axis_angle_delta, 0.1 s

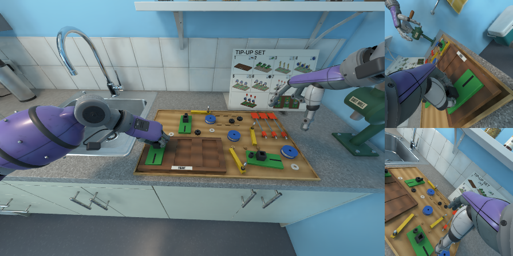R 457 -251 207, 0 0 -100, 95 30 0, 95, tips 15 -9 124, 23 99 125, 6 103 125, -10 41 67. L 463 146 51, 35 -1 -94, -1 100 -1, 22, tips 16 -28 124, 24 -65 126, 6 -65 125, -10 -43 56. Base. Head 2 44. Camera 163 3 423, 72 3 -69, 4 -100 0

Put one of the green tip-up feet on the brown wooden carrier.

right position: 0.0 0.0 0.0; gripper: 7.4; thumb: 0.0 1.2 0.0; index: 0.1 -1.2 0.0; middle: 0.0 -1.2 0.0; ring: 0.0 0.0 0.0
left position: 0.0 0.0 -0.1; rotation: 0.75 0.66 0.03 0.1; gripper: 2.3; thumb: 0.0 0.1 0.0; index: 0.0 -0.1 0.0; middle: 0.0 -0.1 0.0; ring: 0.0 0.0 0.0
base: 0.0 0.0 0.0
